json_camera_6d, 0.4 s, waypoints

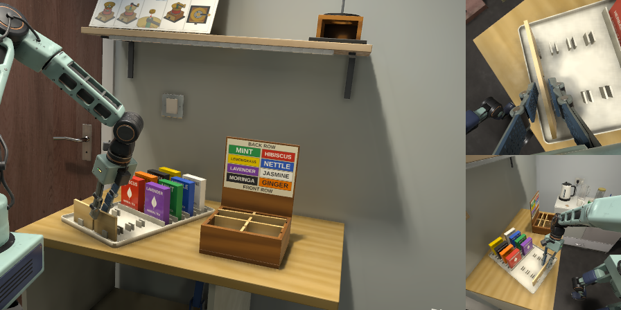R -377 157 1181, -40 81 43, 62 -11 78, 23. Base. Camera 503, 8 -98 -21
{"arm": {"position": [-0.377, 0.157, 1.181], "rotation": [-0.681, -0.574, 0.455, 0.616, -0.113, 0.779], "gripper": 0.023}, "base": [0.000, 0.000, 0.000]}

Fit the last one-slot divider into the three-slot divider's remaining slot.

{"arm": {"position": [-0.377, 0.158, 1.181], "rotation": [-0.681, -0.573, 0.456, 0.617, -0.114, 0.779], "gripper": 0.000}, "base": [0.000, 0.000, 0.000]}
